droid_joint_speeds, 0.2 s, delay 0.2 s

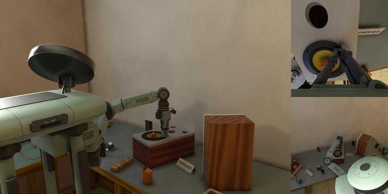R joints -46 106 77 89 74 103 -27, 754 -8 172, 0 0 -100, -34 -94 0, 6. Torso joints 604. Base. Camera -332 -899 701, 71 67 -21, 69 -73 -3

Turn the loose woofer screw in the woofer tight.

[0.03, -0.10, -0.07, -0.01, 0.14, 0.08, 2.09, 1.00, 0.012, 0.000, 0.000, 0.00]
